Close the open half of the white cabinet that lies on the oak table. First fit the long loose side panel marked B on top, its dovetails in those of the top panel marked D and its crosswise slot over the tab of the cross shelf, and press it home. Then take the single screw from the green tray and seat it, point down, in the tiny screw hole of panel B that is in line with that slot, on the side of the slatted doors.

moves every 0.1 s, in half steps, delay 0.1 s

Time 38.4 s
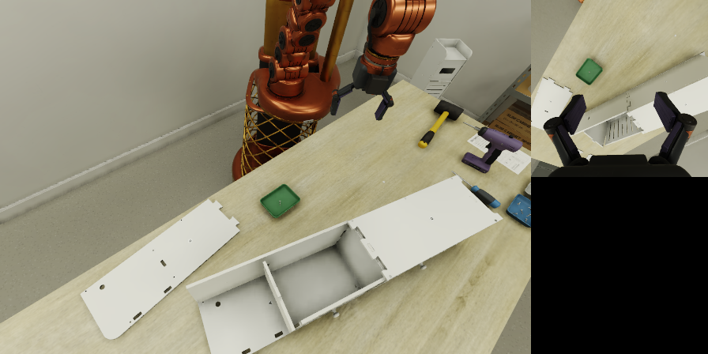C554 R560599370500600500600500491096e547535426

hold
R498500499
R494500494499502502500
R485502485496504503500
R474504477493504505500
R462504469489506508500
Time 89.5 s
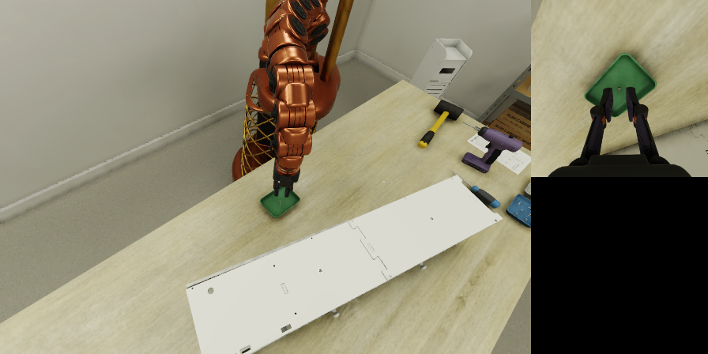C554 R522670357500600500600500492020e516578410

R500536500
R500526500e492496485
R500516500
R498512504
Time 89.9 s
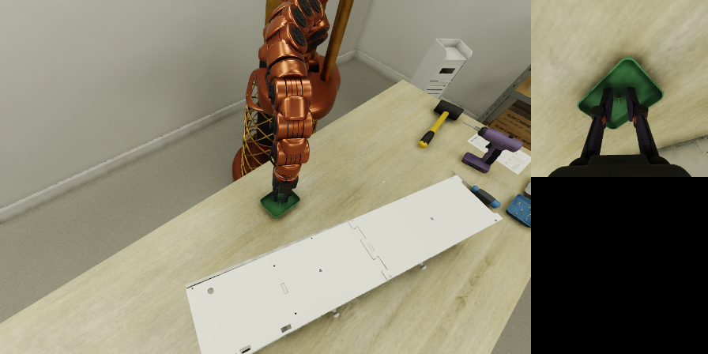C554 R522677357500600500600500495020e516581407

hold
hold
R500502500500500500480
hold
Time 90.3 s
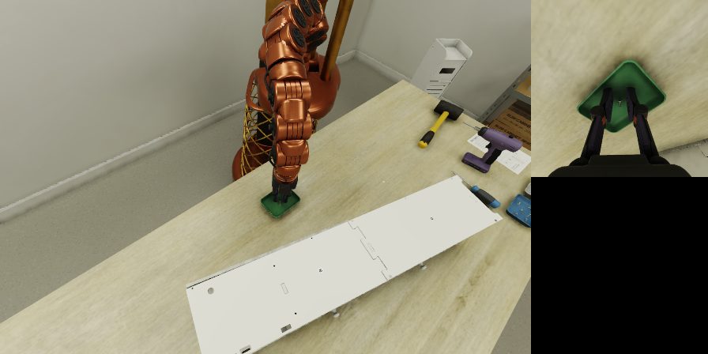C554 R522678358500600500600500495020e515581406

hold
R498500499
hold
R500500500
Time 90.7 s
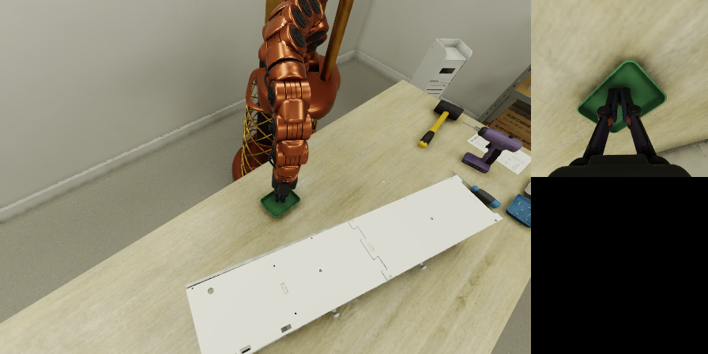C554 R522678358500600500600500495006e515581406

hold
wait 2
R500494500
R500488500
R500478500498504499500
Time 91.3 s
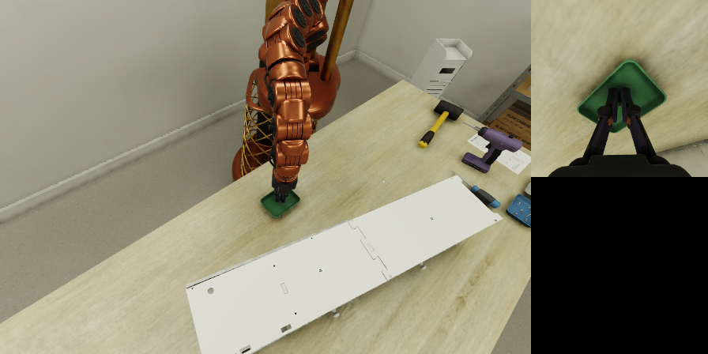C554 R522677358500600500600500495005e515581406

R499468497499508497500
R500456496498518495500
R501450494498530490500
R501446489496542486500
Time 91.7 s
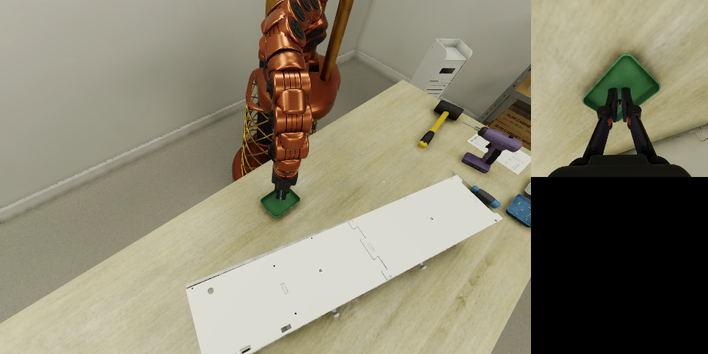C554 R522671357502600499599498489006e514577408

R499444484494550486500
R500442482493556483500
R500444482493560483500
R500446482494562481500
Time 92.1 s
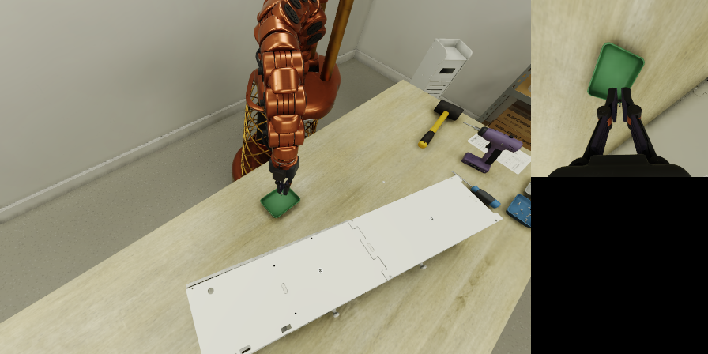C554 R523659354511599492589487456006e510571413

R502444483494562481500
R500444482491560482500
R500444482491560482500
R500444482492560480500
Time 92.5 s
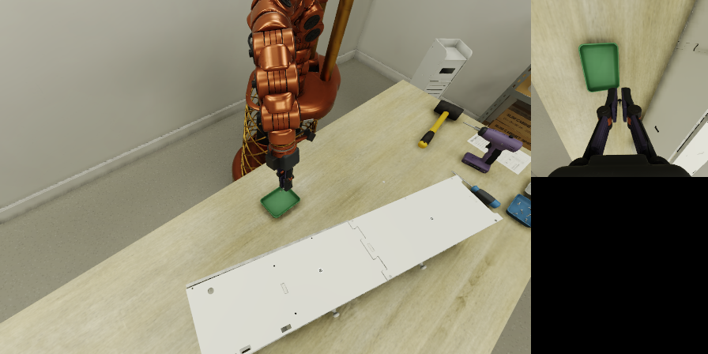C554 R523647350517597481559474423006e505566418

R499444481492560480500
R498446474493560478500e492468519
R500450466491556475500e495474513
R500460453488552471500e490496506
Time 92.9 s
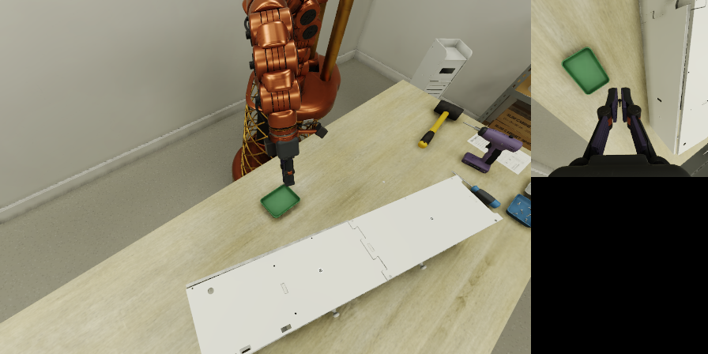C554 R523635346520593468516465408005e503560423

R502464440485548465500
R504474420480542460500
R503478409476538456500
R502482402472536454500
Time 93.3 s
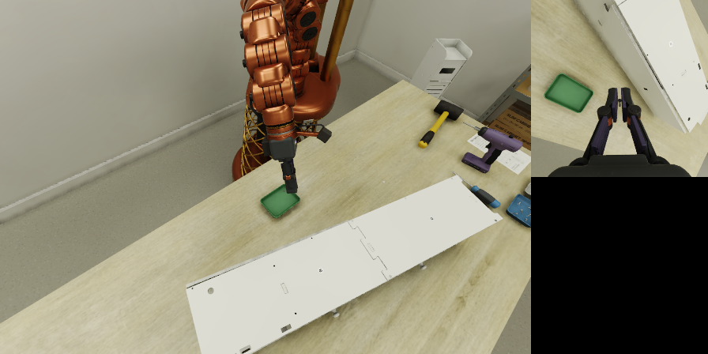C554 R523628334527583452475458413005e502561422

R499484395472538454500e494542468
R501490396474538455500e502538458
R496492396474538455500e509548457
R495494398475540453500e519558456
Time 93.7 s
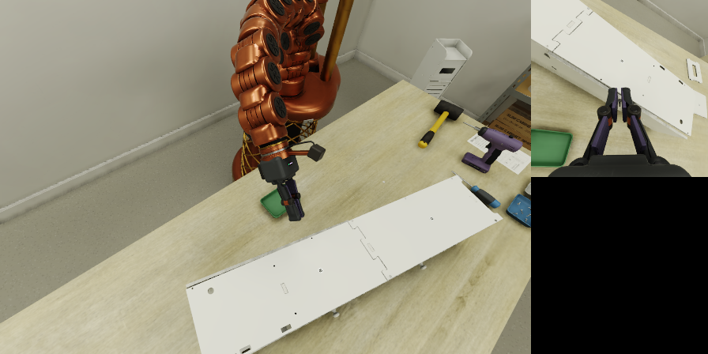C554 R524624312537563432440460431005e502570414

R493498397480540453500e532560447
R491506398485540456500e542558441
R494512404490538459500e549556438
R493516415492534464500e551560441
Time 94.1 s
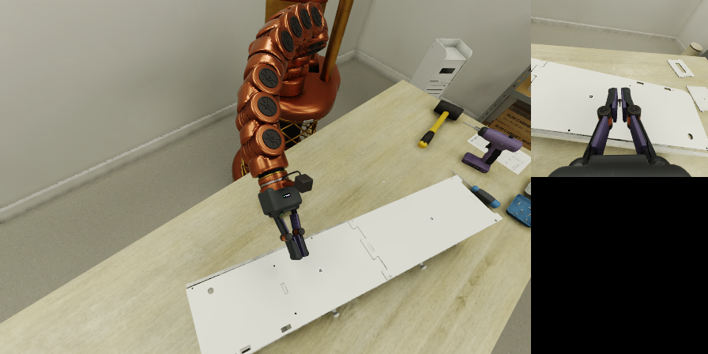C554 R523623291534541415414478455005e509582402

R496518426494528469500
R500524444493522478500
R502526458496514486500
R505526473497508494500
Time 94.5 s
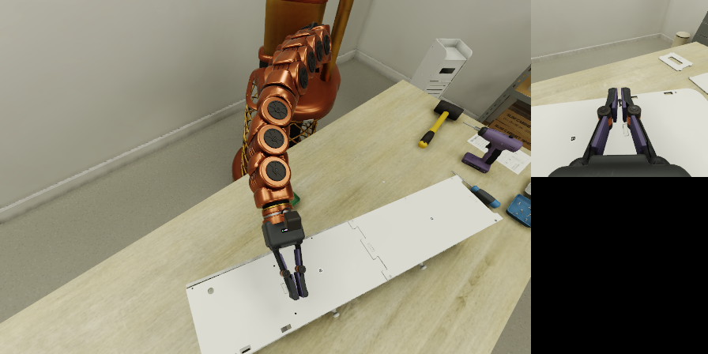C554 R522627275525532409404498473005e519594390

R504524484
R504516493
R503514495
R504508497
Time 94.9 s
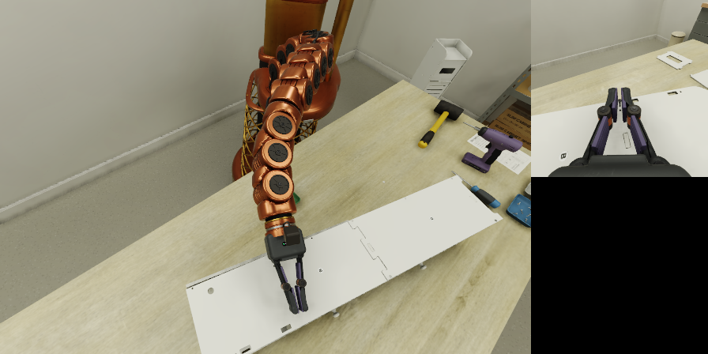C554 R523631271522530407403500477005e522601387

hold
hold
R498506499
R498510499
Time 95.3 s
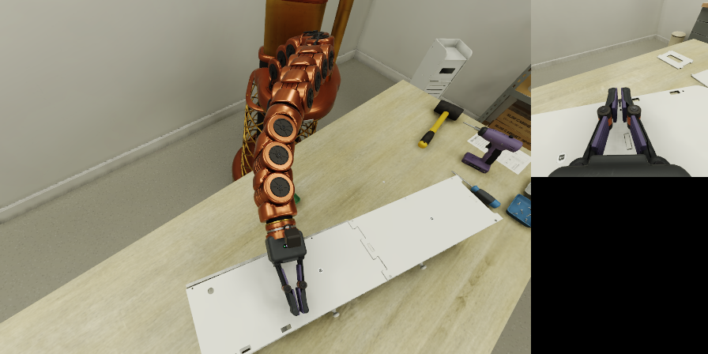C554 R523632271522530407403500477005e523602387

R498512499
R501512498
R500512496
R500510496
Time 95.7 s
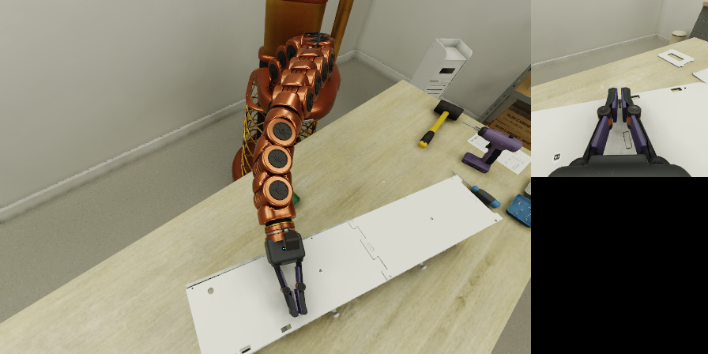C554 R523635270522530407403500476005e523604386

R499508497
R500508500
R500510500
R500508500
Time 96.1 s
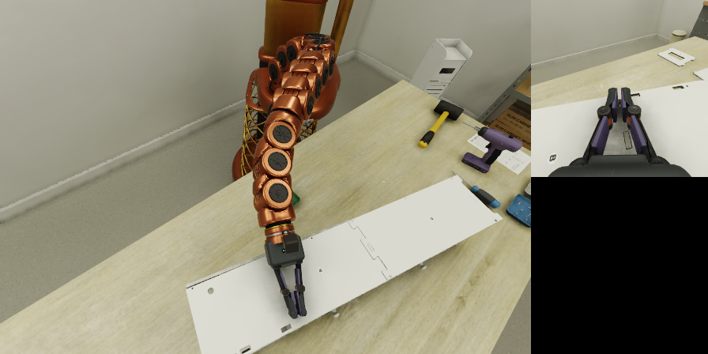C554 R523637270522530407403500477005e524606386

R500506500
hold
hold
R500504500501500498514
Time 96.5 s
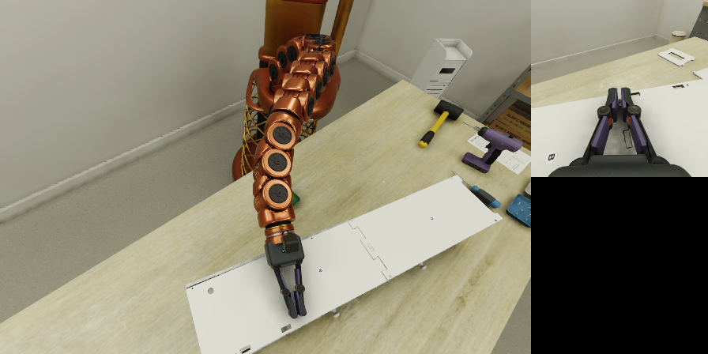C554 R523637270522530407403500477005e524607386

hold
R498500499500500500500
hold
hold
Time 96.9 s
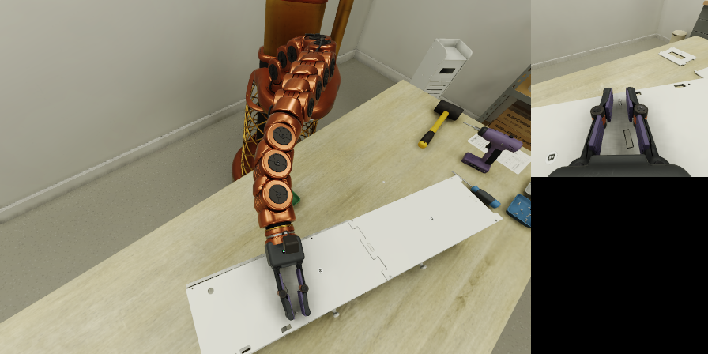C554 R523638270523530407403500476020e524608386

hold
R499498502
R499494502
R498484504
R497476505
R496466516502500501540
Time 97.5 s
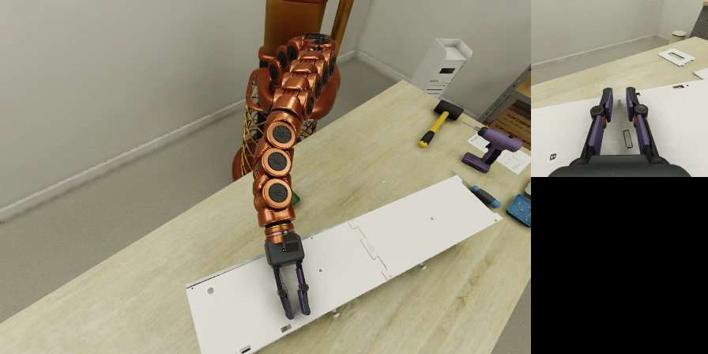C554 R523636270522530407403500477020e524606386

R495456527502500501540e483446527
R493450539500498500540e479448539
R489456546500498500540e471448546
R487458550501500498540e461442552
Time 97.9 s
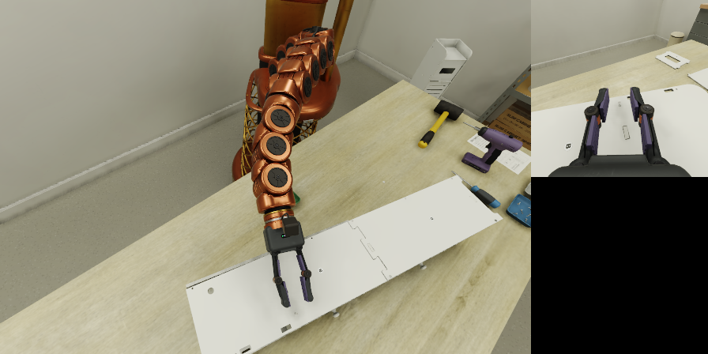C554 R522628275522530407403500477036e521596392

R488460553501500498540
R487458554502498501540
R489462551502498501534
R492470537502498501500
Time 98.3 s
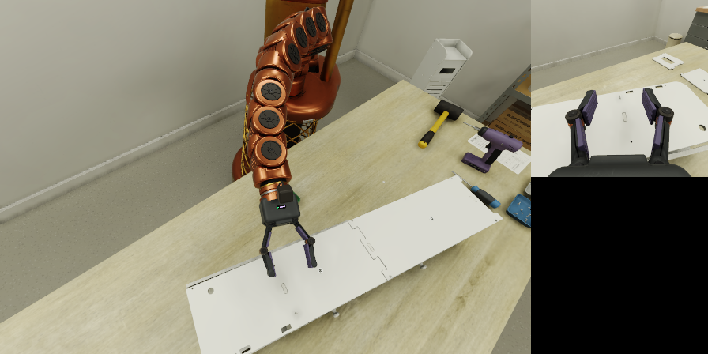C554 R519620287522529407403500477072e511585403

R496482520
R495494509
hold
hold
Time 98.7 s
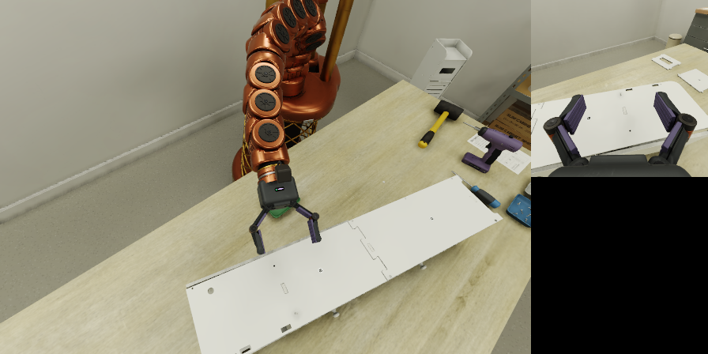C554 R518615292523530407403500476096e506580408

hold
hold
hold
hold
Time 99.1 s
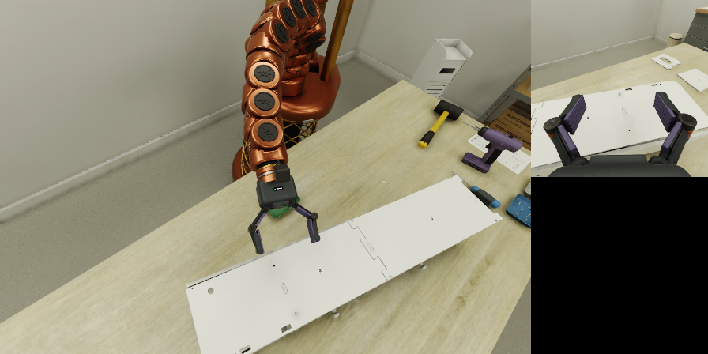C554 R517615292523530407403500476096e505579408

hold
hold
hold
hold
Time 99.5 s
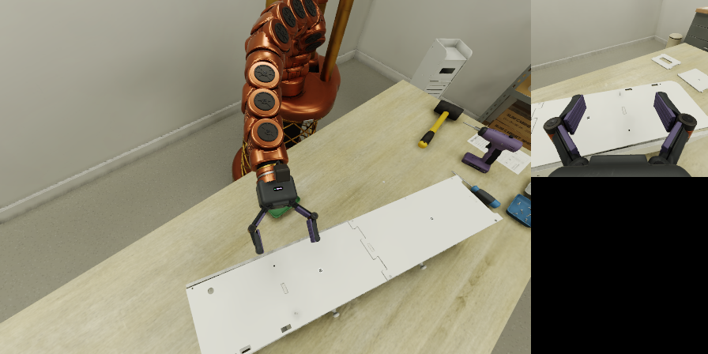C554 R517615292523530407403500476096e505579408

hold
hold
hold
hold
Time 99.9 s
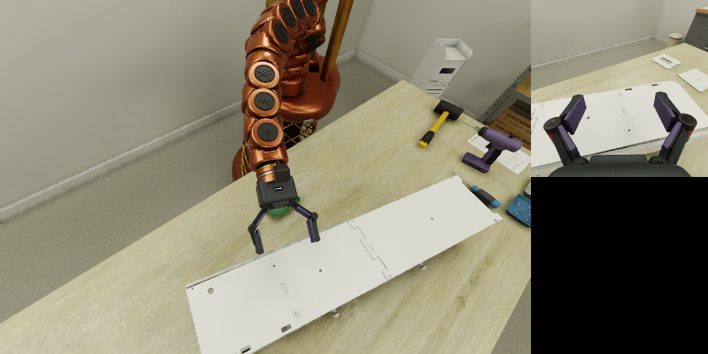C554 R517615292523530407403500476096e505579408

done
